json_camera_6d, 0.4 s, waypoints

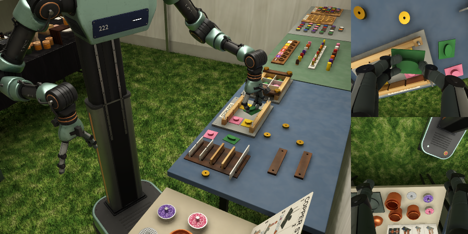R -333 134 1077, 4 83 55, 49 -50 72, 126, tips 0 -75 146, 12 74 147, -12 74 147. L 345 -43 1426, 7 82 56, -81 38 -45, 30, tips 0 25 145, 12 -21 146, -12 -23 146. Base. Camera 881, -4 -84 -55
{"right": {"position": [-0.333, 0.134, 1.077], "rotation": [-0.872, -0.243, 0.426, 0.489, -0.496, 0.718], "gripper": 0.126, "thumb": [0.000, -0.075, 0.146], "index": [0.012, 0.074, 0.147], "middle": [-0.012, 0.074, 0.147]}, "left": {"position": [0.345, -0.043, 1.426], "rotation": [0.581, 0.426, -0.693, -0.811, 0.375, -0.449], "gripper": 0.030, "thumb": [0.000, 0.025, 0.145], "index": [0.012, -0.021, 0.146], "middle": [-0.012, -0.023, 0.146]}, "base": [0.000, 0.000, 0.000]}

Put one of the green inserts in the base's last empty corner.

{"right": {"position": [-0.333, 0.133, 1.077], "rotation": [-0.872, -0.242, 0.426, 0.489, -0.496, 0.718], "gripper": 0.126, "thumb": [0.000, -0.075, 0.146], "index": [0.012, 0.074, 0.147], "middle": [-0.012, 0.074, 0.147]}, "left": {"position": [0.406, -0.082, 1.554], "rotation": [0.838, 0.275, -0.472, -0.543, 0.504, -0.671], "gripper": 0.015, "thumb": [0.000, -0.004, 0.132], "index": [0.012, -0.002, 0.139], "middle": [-0.012, 0.000, 0.138]}, "base": [0.000, 0.000, 0.000]}
